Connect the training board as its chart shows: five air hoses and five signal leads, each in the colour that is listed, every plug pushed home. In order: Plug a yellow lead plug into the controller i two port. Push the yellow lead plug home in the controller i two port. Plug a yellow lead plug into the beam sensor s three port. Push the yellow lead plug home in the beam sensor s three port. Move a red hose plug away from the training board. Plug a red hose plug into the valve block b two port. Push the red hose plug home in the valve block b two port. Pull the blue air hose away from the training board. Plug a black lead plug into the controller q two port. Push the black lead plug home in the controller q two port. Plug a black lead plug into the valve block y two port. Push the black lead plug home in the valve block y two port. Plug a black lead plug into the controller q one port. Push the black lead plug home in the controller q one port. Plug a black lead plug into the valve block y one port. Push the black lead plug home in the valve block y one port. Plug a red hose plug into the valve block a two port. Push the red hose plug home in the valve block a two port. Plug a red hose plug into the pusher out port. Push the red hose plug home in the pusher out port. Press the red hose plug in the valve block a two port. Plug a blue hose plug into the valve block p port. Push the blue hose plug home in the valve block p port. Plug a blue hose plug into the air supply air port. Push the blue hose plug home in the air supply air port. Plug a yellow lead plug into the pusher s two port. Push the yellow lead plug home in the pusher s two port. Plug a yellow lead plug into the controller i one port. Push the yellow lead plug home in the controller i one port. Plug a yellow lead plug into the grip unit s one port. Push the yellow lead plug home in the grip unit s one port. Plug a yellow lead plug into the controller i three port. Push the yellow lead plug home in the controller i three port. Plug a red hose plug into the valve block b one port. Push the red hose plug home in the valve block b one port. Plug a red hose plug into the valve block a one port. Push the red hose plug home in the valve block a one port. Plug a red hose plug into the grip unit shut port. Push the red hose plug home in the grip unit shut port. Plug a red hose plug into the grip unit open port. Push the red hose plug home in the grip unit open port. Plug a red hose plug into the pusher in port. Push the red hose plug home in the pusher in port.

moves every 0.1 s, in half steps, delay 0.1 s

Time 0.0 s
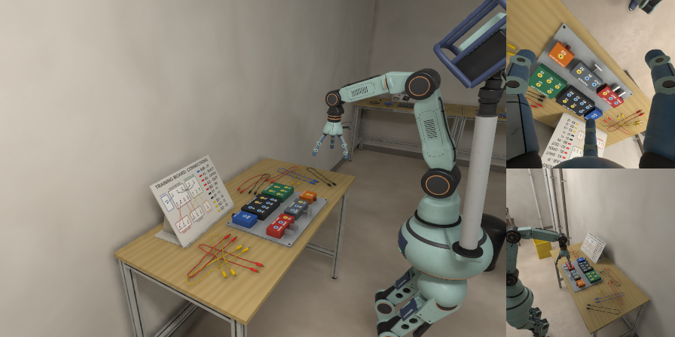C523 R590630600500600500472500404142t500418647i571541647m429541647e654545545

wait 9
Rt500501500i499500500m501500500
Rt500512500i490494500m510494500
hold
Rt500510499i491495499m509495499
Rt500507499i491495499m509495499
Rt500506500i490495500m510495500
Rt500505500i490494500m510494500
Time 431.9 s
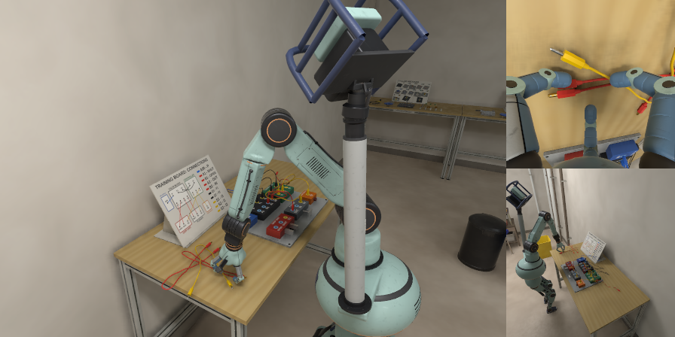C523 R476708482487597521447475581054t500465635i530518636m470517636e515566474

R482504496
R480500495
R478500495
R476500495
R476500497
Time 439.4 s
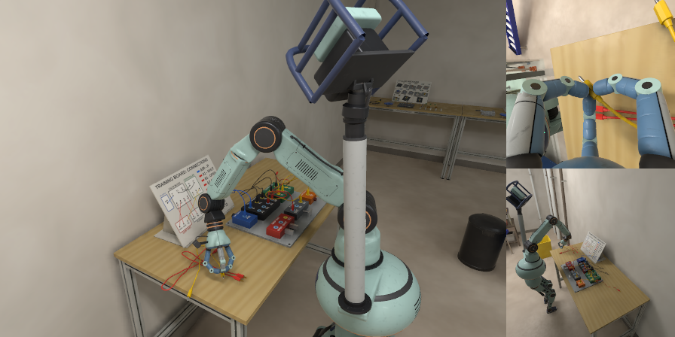C523 R470696469518581444476558577009t500489631i513505632m488505632e510576492

R508456513497486524500
R522446531497478536500t500503498
R536448549500470544500t500502499i486497491
R549454571501468551500t500501500
R559464587504468549500m514497490
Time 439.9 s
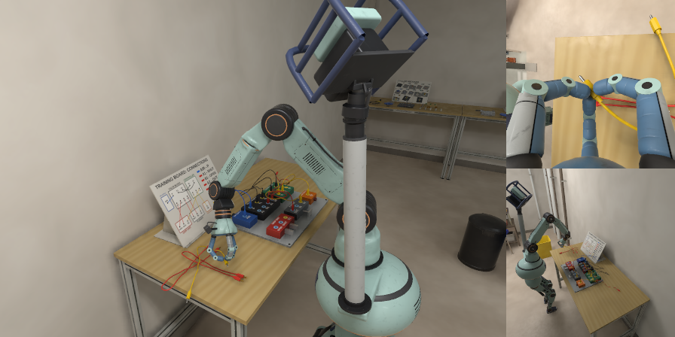C523 R475685476505583445449549570008t500490629i513505632m487505632e522564493

R566474598506470547500
R568484598508472543500
R571492602511472542500t500500501i486497490
R571496604513474540500m515497489
R571498604515476538500
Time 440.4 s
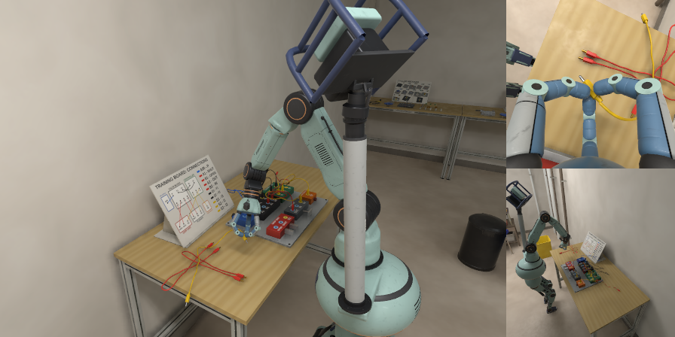C523 R493679505480584449415512552009t500490629i513505632m487505632e543555504

R569502602515476536500
R569502604517476537500t500500502m515498490
R568502606518478535500
R568502606520478535500i486498490
R570504606523476537500t500499501i486498491m514498490
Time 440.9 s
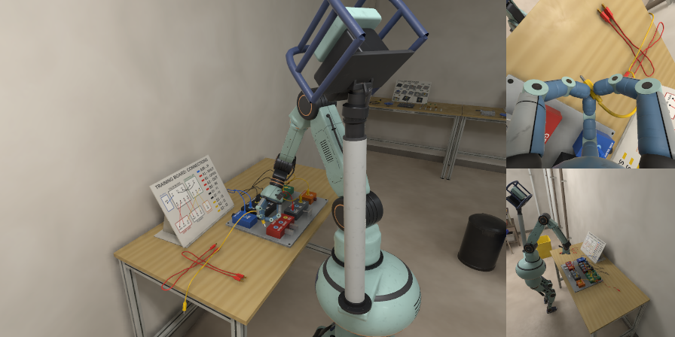C523 R512678533461580455409474532009t500490631i513506632m488505632e555557517

R571504604527476540500i487498491
R569506604529474540500t500498501m513499490
R566518598535472543500i487499492m513499491
R557528584537474541500
R539524556528480530500t500501500i485498489m515496489
